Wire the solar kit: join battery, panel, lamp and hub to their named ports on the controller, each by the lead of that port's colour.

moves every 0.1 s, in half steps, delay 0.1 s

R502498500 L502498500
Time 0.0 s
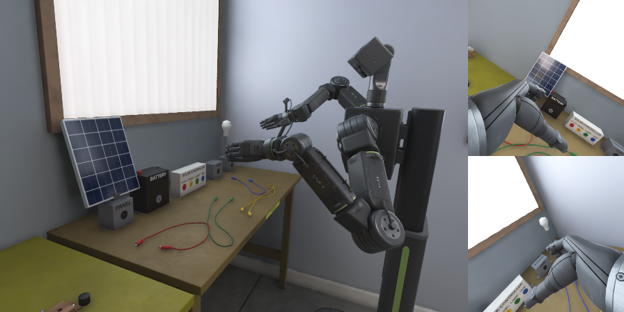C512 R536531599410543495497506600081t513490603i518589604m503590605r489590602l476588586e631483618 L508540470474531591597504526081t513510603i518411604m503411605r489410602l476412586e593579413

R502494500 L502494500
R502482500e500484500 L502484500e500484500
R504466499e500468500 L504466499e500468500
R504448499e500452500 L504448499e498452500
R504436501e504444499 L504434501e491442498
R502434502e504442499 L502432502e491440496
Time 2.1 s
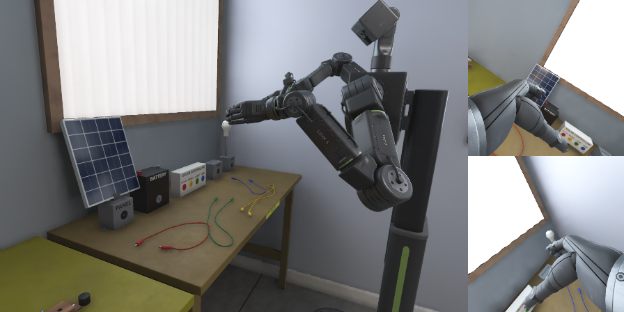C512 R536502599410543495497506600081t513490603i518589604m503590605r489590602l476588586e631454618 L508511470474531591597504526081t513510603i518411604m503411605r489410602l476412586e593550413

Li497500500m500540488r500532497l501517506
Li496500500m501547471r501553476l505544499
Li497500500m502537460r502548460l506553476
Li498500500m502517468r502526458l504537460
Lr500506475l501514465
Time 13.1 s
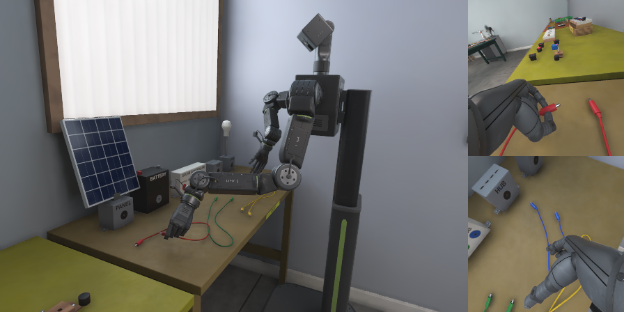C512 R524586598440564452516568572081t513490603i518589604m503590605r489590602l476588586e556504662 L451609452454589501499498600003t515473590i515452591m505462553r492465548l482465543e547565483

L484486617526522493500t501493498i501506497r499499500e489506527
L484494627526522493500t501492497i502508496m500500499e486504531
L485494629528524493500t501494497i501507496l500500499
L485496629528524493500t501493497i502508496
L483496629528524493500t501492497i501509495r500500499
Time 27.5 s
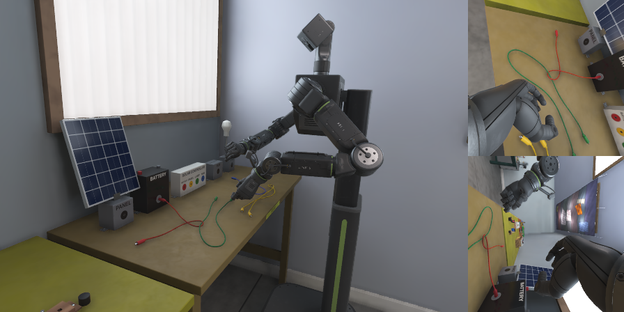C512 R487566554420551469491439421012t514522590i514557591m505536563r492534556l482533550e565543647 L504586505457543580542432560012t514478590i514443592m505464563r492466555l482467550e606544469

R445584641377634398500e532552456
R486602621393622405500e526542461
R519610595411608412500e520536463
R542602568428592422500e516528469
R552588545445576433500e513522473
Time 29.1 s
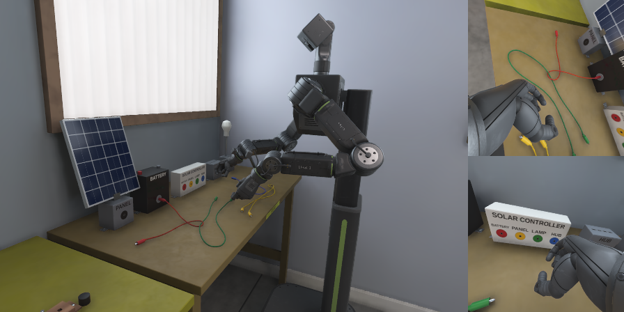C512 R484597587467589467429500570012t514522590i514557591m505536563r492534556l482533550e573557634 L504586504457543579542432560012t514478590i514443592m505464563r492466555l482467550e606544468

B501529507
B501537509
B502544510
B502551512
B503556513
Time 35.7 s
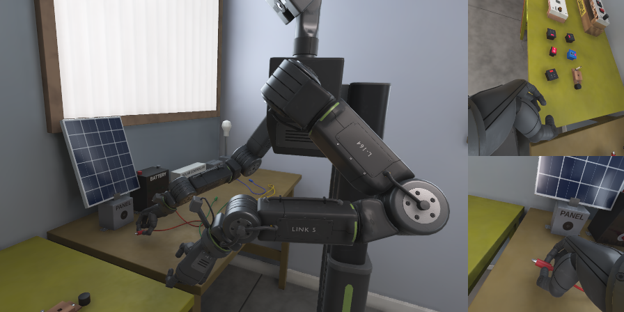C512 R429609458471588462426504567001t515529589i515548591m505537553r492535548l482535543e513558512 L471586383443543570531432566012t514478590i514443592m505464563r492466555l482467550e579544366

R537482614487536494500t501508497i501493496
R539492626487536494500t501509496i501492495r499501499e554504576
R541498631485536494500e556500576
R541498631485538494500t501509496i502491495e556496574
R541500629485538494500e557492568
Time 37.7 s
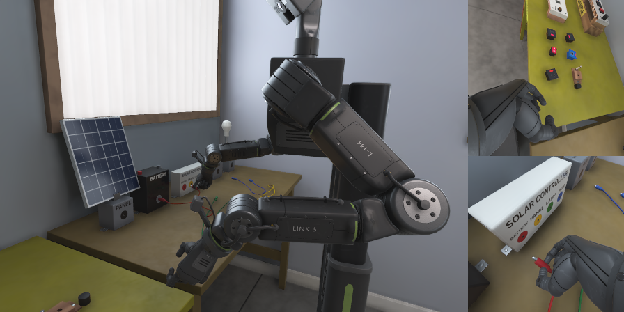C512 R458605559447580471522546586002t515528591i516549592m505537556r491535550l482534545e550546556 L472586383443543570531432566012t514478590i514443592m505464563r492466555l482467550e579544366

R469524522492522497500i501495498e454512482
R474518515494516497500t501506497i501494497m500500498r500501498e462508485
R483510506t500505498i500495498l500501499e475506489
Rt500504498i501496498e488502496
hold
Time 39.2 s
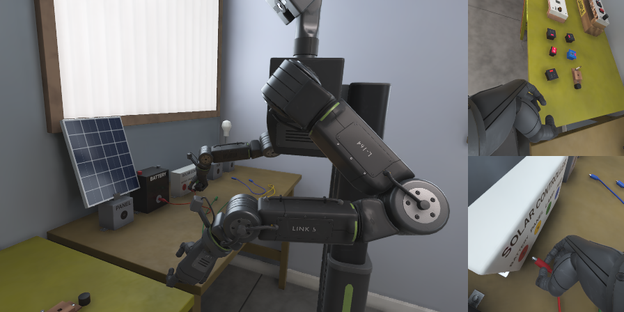C512 R452610565444579476537550579002t515528591i515549592m505537556r491535550l482534545e542548553 L472586383443543570531432566012t514478590i514443592m505464563r492466555l482467550e579544366

R502498498500498500500m500500499r500500499l500500499
R502498500499496496500
R502496500495492491500
R502496502493490489500
R502494502494488487500
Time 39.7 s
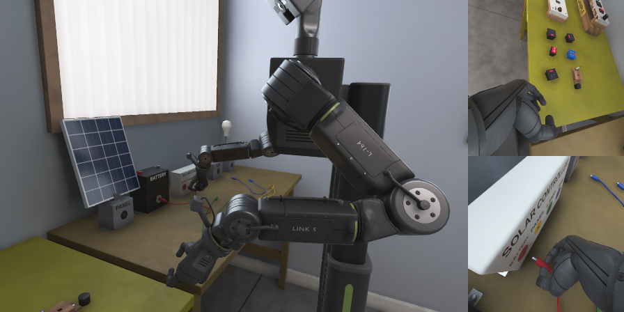C512 R453610565447581473536550579002t515529590i516549592m505537555r491535549l482534544e541548553 L472586383443543570531432566012t514478590i514443592m505464563r492466555l482467550e579544366

R502496502494486487500
R502496502494486485500
R502494502494486487500
R502494502494488485500e479482509
R502494502494488487500
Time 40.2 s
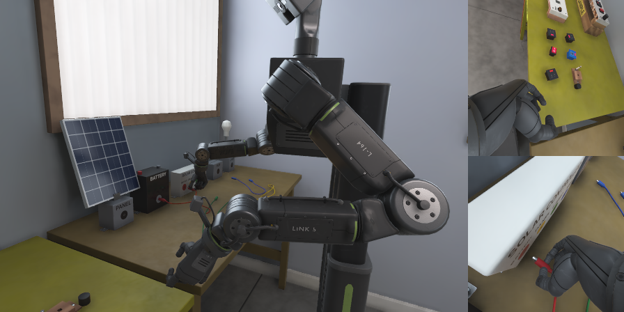C512 R453609566458584465533550580002t515529590i516549592m505537555r491535549l482534544e538546554 L471586383443543570531432566012t514478590i514443592m505464563r492466555l482467550e579544366

R502496502494488487500e478478511
hold
R502496502
hold
hold
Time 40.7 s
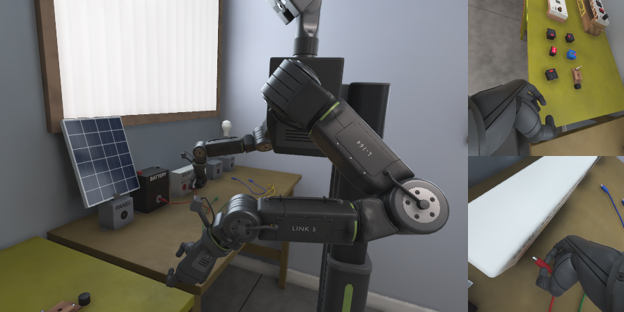C512 R453609566466585460532551580002t515529590i516549592m505537555r491535549l482534544e534543556 L471586383443543570531432566012t514478590i514443592m505464563r492466555l482467550e579544366

hold
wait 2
R496500501499500496500
R489500505497500494500e472492498
R485500506497498492500e466486499
R485498506497498494500e467484502
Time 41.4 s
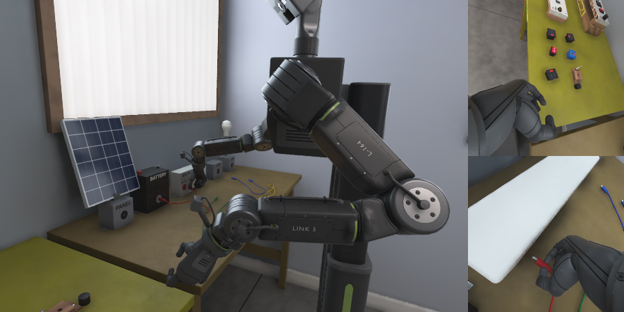C512 R452609567468585459533551580002t515529590i516549592m505537555r491535549l482534544e533542556 L472586383443543570531432566012t514478590i514443592m505464563r492466555l482467550e579544366

R487498506e474486500
R489498505e480488501
R489498505e482490500
R491498505e486490502
R494498503
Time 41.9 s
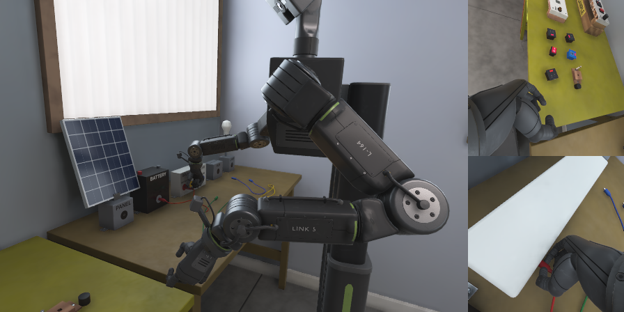C512 R449609568470586458534551579002t515529590i516549592m505537555r492535549l482534544e527539556 L471586383443543570531432566012t514478590i514443592m505464563r492466555l482467550e579544366

hold
Rt501505498i501494497m500501499r500501499l501501499
Rt501506498m500501498
Rt501507497i501493496r500501498l500501499
Ri501492496
Rt502508496
hold
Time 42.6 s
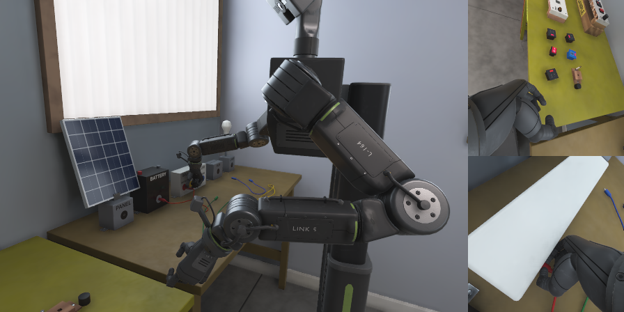C512 R449609568470586458534551579002t514529590i515548592m505538553r492536547l481535543e526539556 L472586383443543570531432566012t514478590i514443592m505464563r492466555l482467550e579544366

hold
R496498499t503513493i503487492
R492498499t503519488i504482487r500500501
R486498500t504521487i505481486
R484498500i505481486r499500500
R482498502r500500499 L500500500
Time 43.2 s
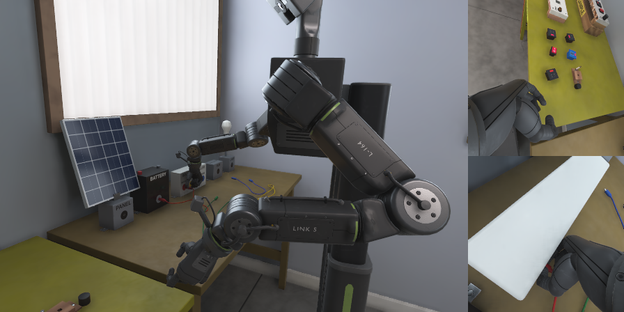C512 R448609568470586458534551579001t515530590i515548592m505538553r492536548l481535543e525539556 L472586383443543570531432566012t514478590i514443592m505464563r492466555l482467550e579544366

R482498502
R478496501500500500500
R480498501
R482496500
hold
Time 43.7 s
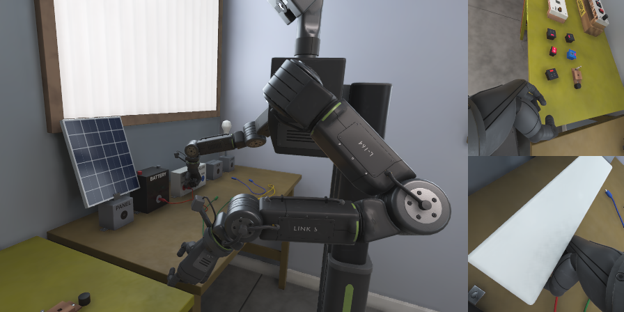C512 R447609569471586458534551579000t513530590i515549592m505538553r492536547l481535543e523538554 L472586383443543570531432566012t514478590i514443592m505464563r492466555l482467550e579544366

hold
R484498500
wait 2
R496498497
R506500497
R508500497
hold
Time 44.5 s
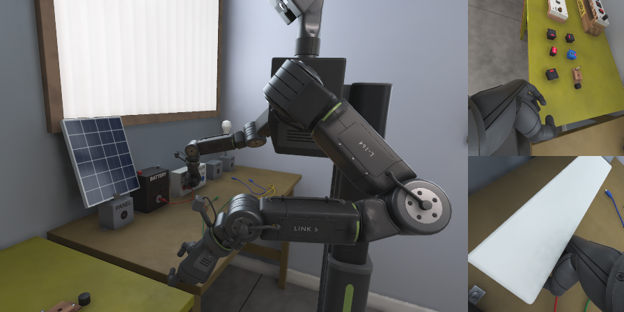C512 R447609569470586458534551579000t514531590i515549592m505538553r492536547l481535543e523539555 L472586383443543570531432566012t514478590i514443592m505464563r492466555l482467550e579544366

Rt503520487i505480485
hold
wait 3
R498498500t500511494i502489494
R494498501t499500500i500499500
Rt500499500i500501500
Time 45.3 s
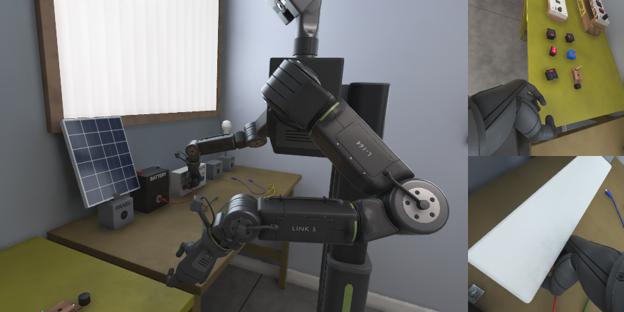C512 R447609568471586458534551579000t515530590i515548592m505538553r492536547l481535543e524539555 L471586383443543570531432566012t514478590i514443592m505464563r492466555l482467550e579544366

Rt501498500i500502500
R496500499t501498500
Rt501497500i500502500
Rt500492501i499507499m500499503r500500502l501499502
Rt499494501i498508499m500499506r500499503l500499502
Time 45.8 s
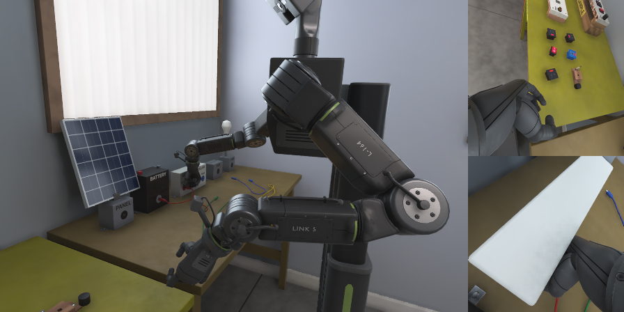C512 R446609569471586458534551579005t515527590i515551592m505538553r492536547l481535543e523539554 L471586383443543570531432566012t514478590i514443592m505464563r492466555l482467550e579544366

Rt499497500i499505499m500498506r500497504l501498504
Ri500501500m500500505r500498505
Rm500500504r500500503l500500502 E492500
Rr500500503l500500501 E468502
Rl500500501 E435503
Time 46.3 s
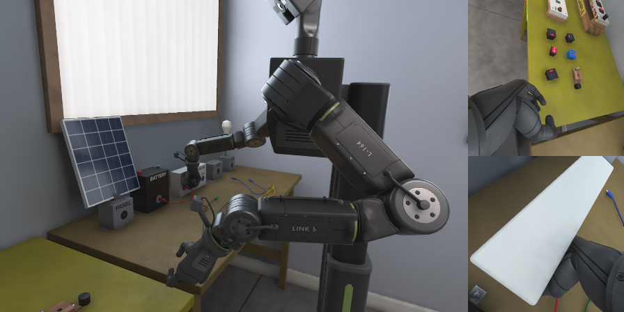C512 R446609569471586458534551579012t514522591i514558591m505536560r492534553l482533547e523538554 L472586383443543570531432566012t514478590i514443592m505464563r492466555l482467550e579544366

Rr500500502 E402505
Rr500500502l500500501 E383506
Rl500500501 E383506
Rl500500501 E403505
E438503
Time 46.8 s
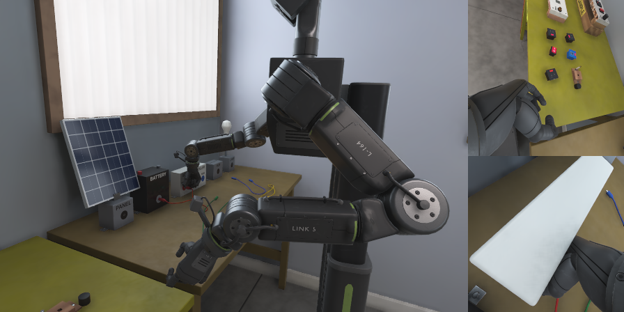C512 R446609569471586458534551579012t514522590i515557592m505536562r492534555l482533549e523538554 L471586383443543570531432566012t514478590i514443592m505464563r492466555l482467550e579544366

Rl501500501
hold
hold
hold
hold
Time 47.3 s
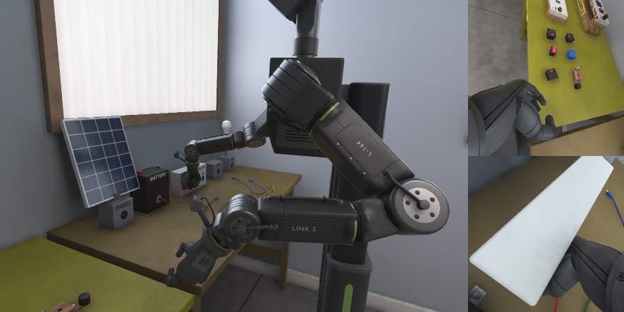C512 R446609569471586458534551579012t514522590i515557592m505536562r492534556l482533550e523538554 L471586383443543570531432566012t514478590i514443592m505464563r492466555l482467550e579544366

hold
R513486502500500504500
R526472505501500509500e547484535
R546458503502498515500e577470554
R564450494502496520500e598460563
R583448479503490524500e619450564
R592452466502482527500e627442557
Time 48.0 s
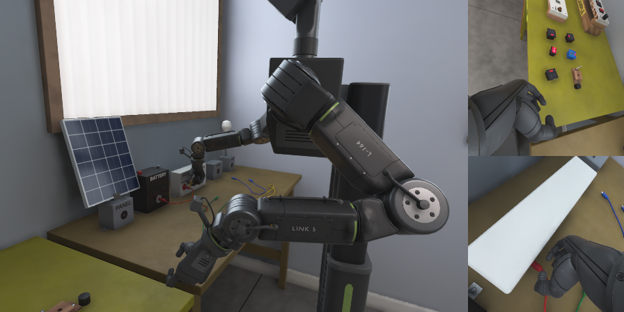C512 R452603569465584459530552580012t514522590i515557592m505536562r492534556l482533550e533535562 L471586383443543570531432566012t514478590i514443592m505464563r492466555l482467550e579544366

R586468461504470523500e611448541
R573488462507462519500
R558504465509456515500
R550512470511454514500
R548512471510454513500
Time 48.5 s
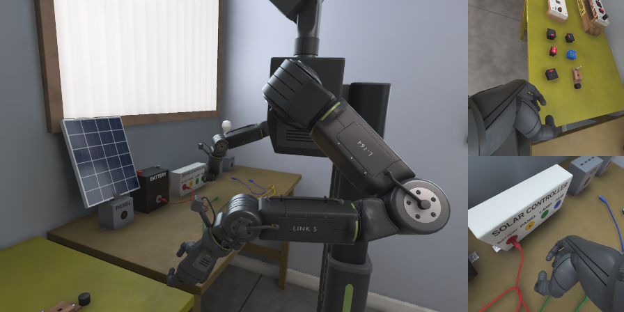C512 R468598563460580455505551586012t514522590i515557592m505536562r492534556l482533550e555525570 L472586383443543570531432566012t514478590i514443592m505464563r492466555l482467550e579544366

R548512471510454513500
R547510470510456513500
R545510471513456513500
R545510473513456513500
R543510474513454513500
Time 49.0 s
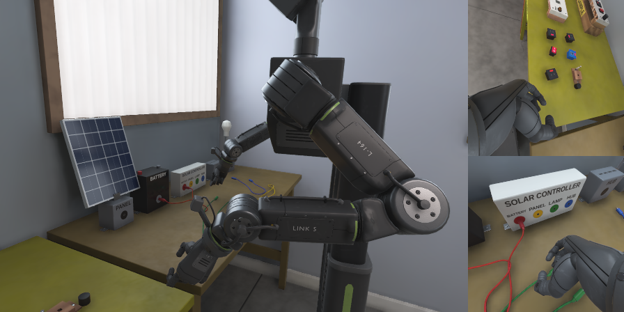C512 R478600557468580450472543586012t514522590i515557592m505536562r492534556l482533550e562518572 L472586383443543570531432566012t514478590i514443592m505464563r492466555l482467550e579544366

R542510473511454514500
R542510473511454514500
R545512473513456513500
R545512473512456512500
R545510473512456512500
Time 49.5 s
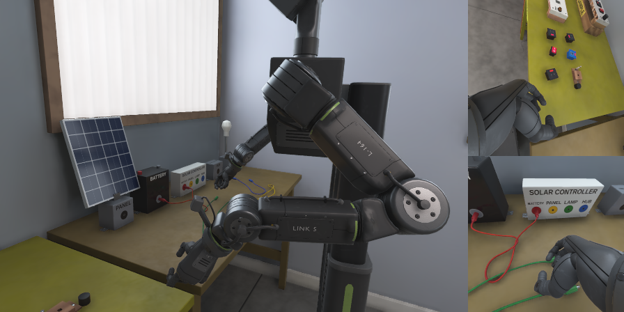C512 R487603551477582448441531575012t514522590i515557592m505536562r492534556l482533550e567513573 L472586383443543570531432566012t514478590i514443592m505464563r492466555l482467550e579544366

R542510473512456512500
R544510472511454514500
R544510472511454514500
R545512471511454514500
R545512471512456512500
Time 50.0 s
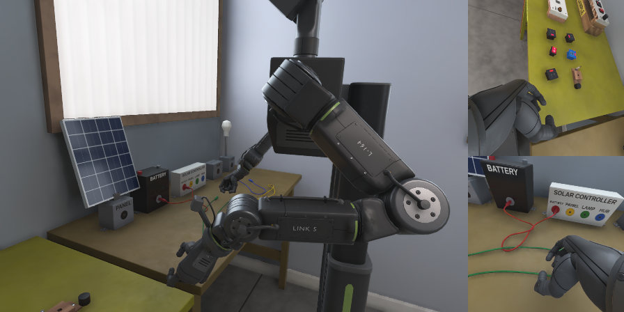C512 R496605546485585450418518554012t514522590i515557592m505536562r492534556l482533550e570510573 L472586383443543570531432566012t514478590i514443592m505464563r492466555l482467550e579544366

R547512470512456512500
R547512470513456513500
R547512470513456513500
R546512472512458512500
R541510475509466511500
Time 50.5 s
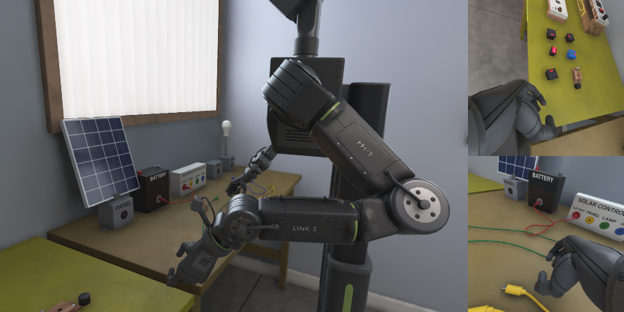C512 R506608540493588454404506526012t514522590i515557592m505536562r492534556l482533550e577512571 L472586383443543570531432566012t514478590i514443592m505464563r492466555l482467550e579544366

R533508481507474508500
R521504488503484505500
hold
hold
hold
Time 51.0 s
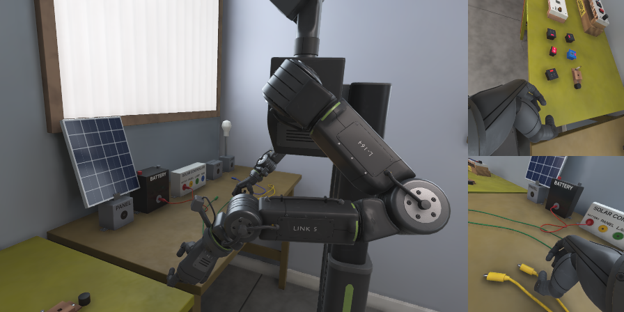C512 R512610537496590457400500508012t514522590i515557592m505536562r492534556l482533550e584515567 L472586383443543570531432566012t514478590i514443592m505464563r492466555l482467550e579544366

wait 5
R496500498
hold
hold
hold
hold
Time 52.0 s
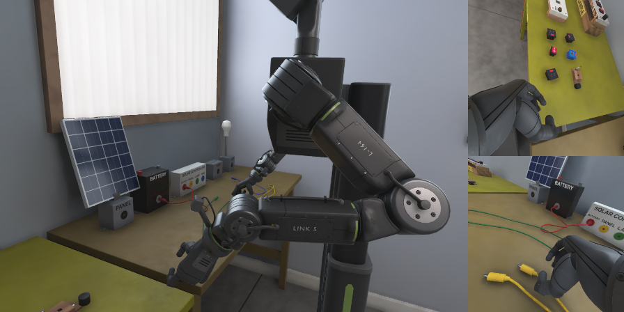C512 R512610537496590457400500508012t514522590i515557592m505536562r492534556l482533550e584515567 L472586383443543570531432566012t514478590i514443592m505464563r492466555l482467550e579544366

R500510484
R500522469503500501500
R500536461
R497540464t500502500i500497500
R499540475t500505500i500495500
R498536485
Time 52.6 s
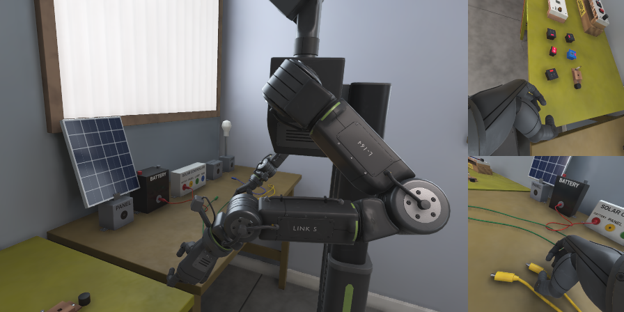C512 R512615532496590458400500509012t514523590i515557592m505536562r492534556l482533550e582520566 L472586383443543570531432566012t514478590i514443592m505464563r492466555l482467550e579544366

R500524493i500495500
Ri500495500
hold
Ri500497500
Rt500498500i500499500
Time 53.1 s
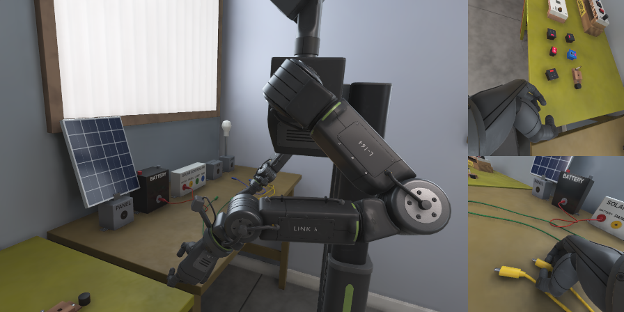C512 R512619530496591458400500508004t515527590i515550591m505536562r492534556l482533550e582524565 L472586383443543570531432566012t514478590i514443592m505464563r492466555l482467550e579544366

Rt501507497i502492496m500500499r500500498l500500499
Rt502515493i503485491m500500497l500500498
Rt502520489i504482487r500500497
Rt502520490i503483488m500500497l500500498
Ri503483489m500500497r500500498l501500498
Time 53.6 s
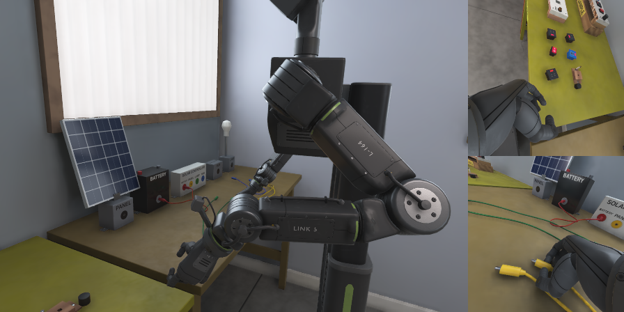C512 R512619530496591458400500508001t515528589i516547590m505537560r492534554l482533548e582524565 L472586383443543570531432566012t514478590i514443592m505464563r492466555l482467550e579544366

Rt502518491i503484490r500500498
Rm500500497r500500498l500500498
Rt502516492i503486491r500500498l500500498
Rt501515493i502487492m500500498r500500498
R499494498499502498500t501513495i502489494m500500498r500500498l500501498
R499478498496510498500t501512495r500500498
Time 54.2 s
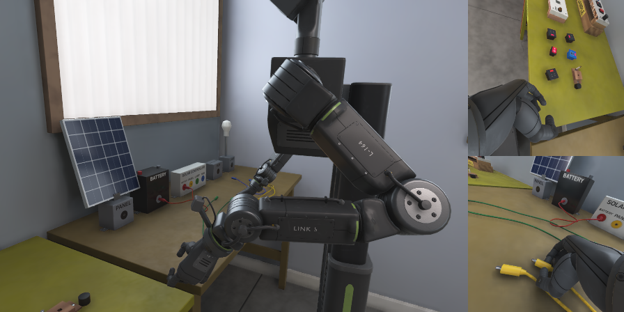C512 R512619530496591458400500508001t515528589i516547590m505537555r492533550l482533545e582524565 L472586383443543570531432566012t514478590i514443592m505464563r492466555l482467550e579544366

R497456499495518496500m500501498r500501498
R499438503492526495500t501508498i501493497l500501499
R494434506491532493500t501505499i501495498
R485444514490536494500r499501499
R471462526489540493500
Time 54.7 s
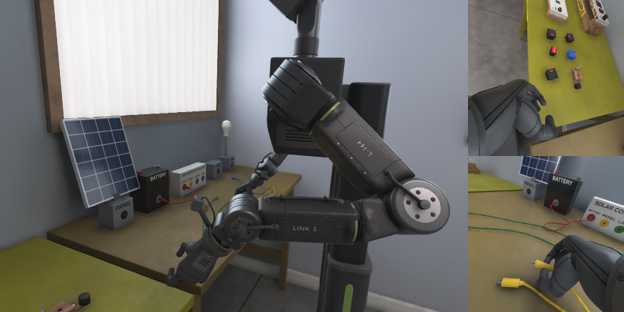C512 R512610530493589455402503521002t514528591i516547592m505538553r492534548l482535543e581516568 L472586383443543570531432566012t514478590i514443592m505464563r492466555l482467550e579544366

R461480540489542493500
R453490546488546491500t501503498i500497498m500500501r500501501l500500501
R451496550488546491500m500500503r500500502l500499502
R452498549488548491500
R453500546489546493500t500504499m500499503r500500502l501499502
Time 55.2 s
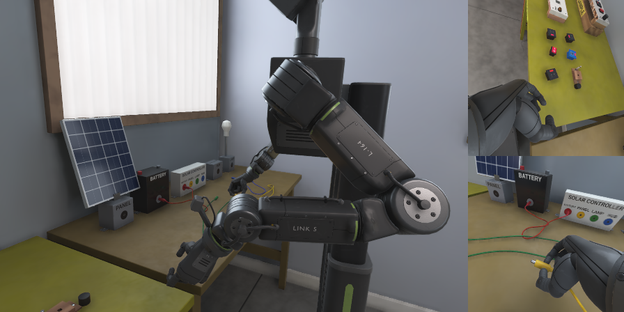C512 R505605537485586451412511546003t514527591i516547592m505538553r491535548l482535543e577511571 L472586383443543570531432566012t514478590i514443592m505464563r492466555l482467550e579544366

R453500546489546493500
R455498545489546493500r500500501
R455498545488546491500
R455498545488546491500
R454498544488546491500t501504498
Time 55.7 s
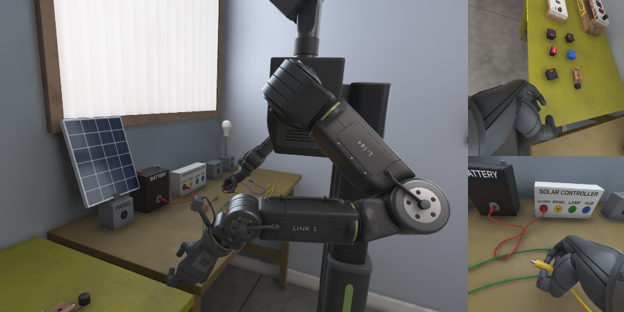C512 R494605548472582451435522573003t514527591i515548592m505536557r492535550l482534546e574515571 L472586383443543570531432566012t514478590i514443592m505464563r492466555l482467550e579544366

R454498544489546490500
R456498543489546490500
R454498544489546490500
R454498544488548491500
R454498544489548493500i501496498e472536491
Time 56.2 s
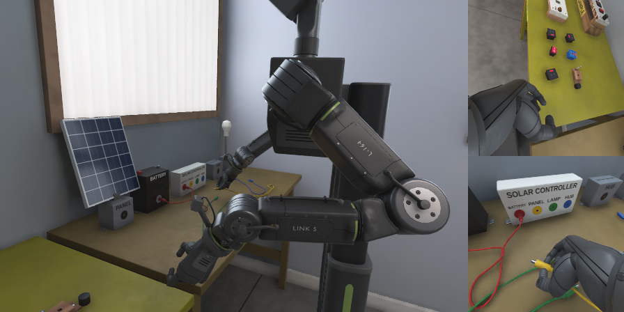C512 R484605558462581455464532588002t514527590i515548592m505536557r492535550l482534546e570521570 L472586383443543570531432566012t514478590i514443592m505464563r492466555l482467550e579544366

R454498544489548493500t500504498m500501499r500500499
R453496546489546493500l500500499
R451496547488546491500t500505498
R450498546488546491500
R449502544489544490500t501505498i501495498
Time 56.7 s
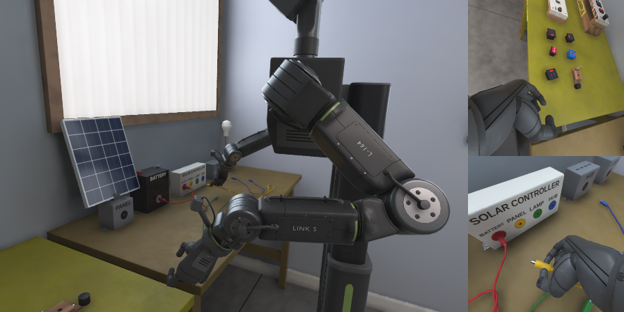C512 R475605567453579461494541591003t514527590i516548592m505537556r492535550l482534545e564528568 L472586383443543570531432566012t514478590i514443592m505464563r492466555l482467550e579544366

R451506539490542492500i501494497m500500499r500501499l500501499
R454514532491538493500t502506498m500500498r500501498
R456518524492534495500t502507497i501493496l500501499
R462522518492528495500t501508497m500500498
R466520513495524496500l500500499
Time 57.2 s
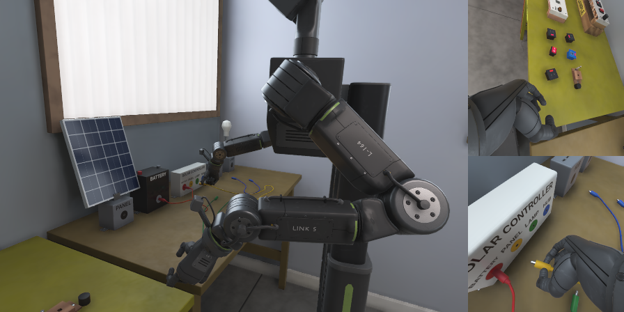C512 R464607576447579470526548584002t514528590i516547592m505537554r492536548l482535544e553538563 L472586383443543570531432566012t514478590i514443592m505464563r492466555l482467550e579544366

R475516508496518498500t501506497i501494497r500501499
R484510505499512498500
Rt501504498i500496498
R500500500t501503499i500497499m500500502r500499501l501500501
Rr500499502l501499502
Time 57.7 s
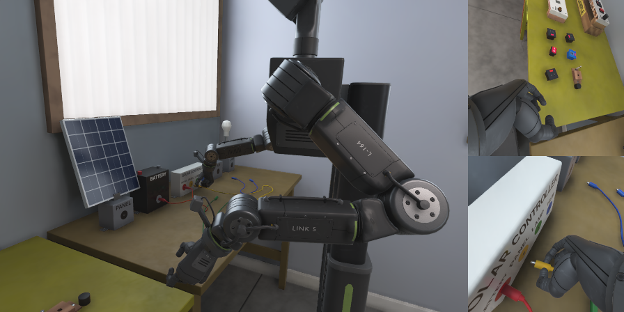C512 R458610578445580475537550578002t514528590i516547592m505537553r492537547l482535543e545542559 L472586383443543570531432566012t514478590i514443592m505464563r492466555l482467550e579544366

Rm500500503r500499503
Rr500499502l500499502
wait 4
R502498499
R503498501
hold
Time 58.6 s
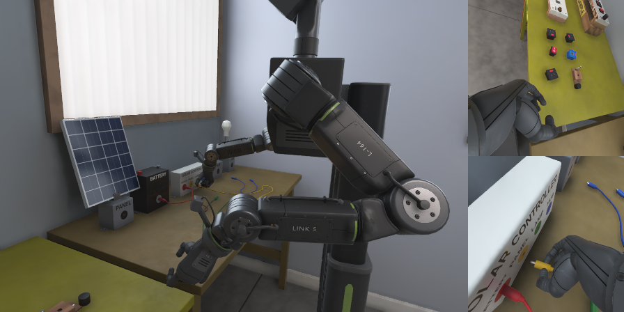C512 R458610578445580475537550578003t514527590i516548592m505537556r492535550l482533545e545542559 L472586383443543570531432566012t514478590i514443592m505464563r492466555l482467550e579544366

hold
R502498499
hold
hold
R498498501499506498500
R493496504498510497500
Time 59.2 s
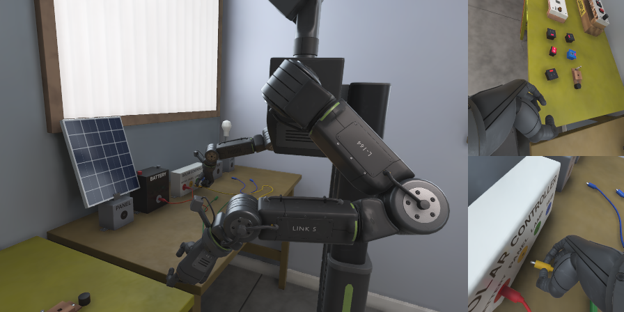C512 R459610579445580475537550578003t514527590i516548592m505537556r492535550l482533545e545542559 L472586383443543570531432566012t514478590i514443592m505464563r492466555l482467550e579544366

R490496506498514497500
R488496507498514497500
R492496507500512496500
R494496506501510497500
R493496504
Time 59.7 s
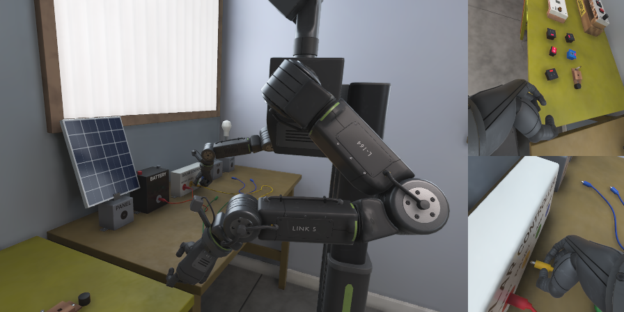C512 R456609580445581479545550574003t514527590i516548592m505537556r492535550l482533545e542543558 L472586383443543570531432566012t514478590i514443592m505464563r492466555l482467550e579544366

R490498503
R489498504
R489498504
hold
hold
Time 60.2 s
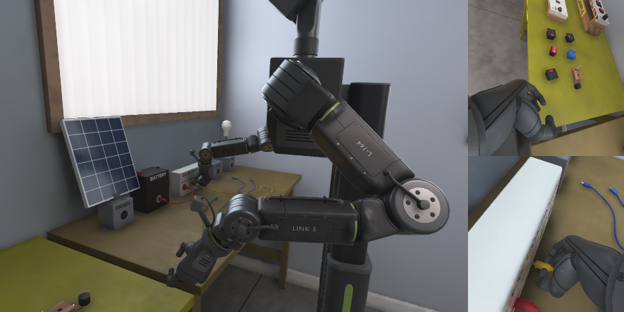C512 R455609581445581480547549573003t514527590i516548592m505537556r492535550l482533545e539543557 L472586383443543570531432566012t514478590i514443592m505464563r492466555l482467550e579544366

hold
hold
Rt502504499i500495497
Rt502505499
Ri501494497m500500499r500501499l500501499
Rt502506498i501494497m500500498r500501498
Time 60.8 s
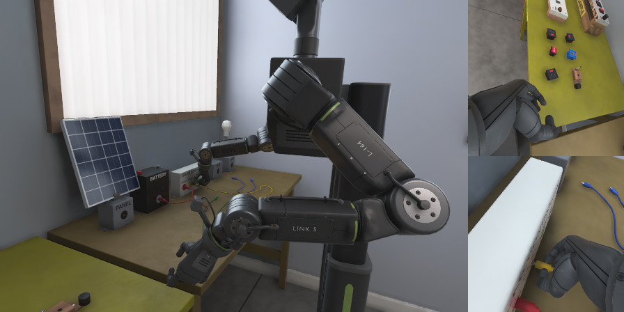C512 R454609581445581480547549573003t514527590i515548592m505537556r492535550l482533545e539543557 L472586383443543570531432566012t514478590i514443592m505464563r492466555l482467550e579544366

Rl501501498
Rm500500498r500501498l500501498
hold
hold
R496498500t503511495i502490494r500499500l500500501
R493498500t504518490i504484489m500500501
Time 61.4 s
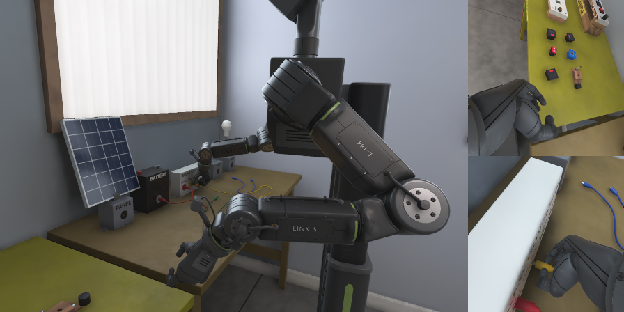C512 R454609581445581480547549573002t514528590i515547592m505537553r492536547l481535543e539543557 L472586383443543570531432566012t514478590i514443592m505464563r492466555l482467550e579544366

R488498500t505521487i505481485
R487498501t504521487m500501500r499500500l501500500
R483498503r499501499l500500499
R481498504m500500499
R479498503t505520488
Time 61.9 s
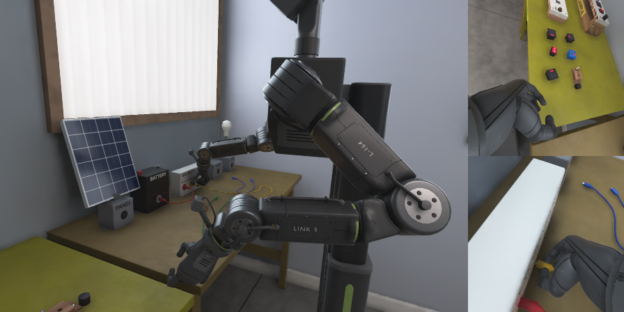C512 R453609581445581480547549573001t513529590i515547591m505538554r491536548l482535544e537543556 L472586383443543570531432566012t514478590i514443592m505464563r492466555l482467550e579544366

R477498504
hold
R482498501
hold
hold
